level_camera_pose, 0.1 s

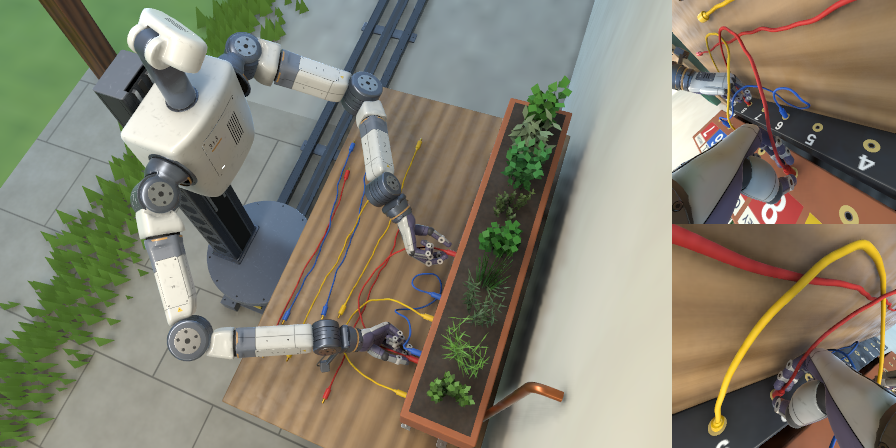R 33 1382 267, 86 15 -50, 29 66 70, 10, tips 15 35 123, 24 57 124, 6 64 125, -10 41 61, -21 39 56. L 145 1285 521, 94 16 -29, 33 -54 77, 14, tips 15 -32 124, 24 -58 125, 6 -64 125, -10 -41 64, -22 -40 57. Base. Camera 1422, -9 90 42, 99 10 0
R508845317586515450529566570010t500500500i500500500m500500500r500500500l500500500 L536821380594516471533446577014t500500500i500500500m500500500r500500500l500500500 B500500500

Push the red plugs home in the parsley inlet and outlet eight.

R509845317586514450529566569030t499490501i500516501m500504500r500500504l500500503 L536822380594516471533446577030t500507500i499488499m500495499r500500502l500500502
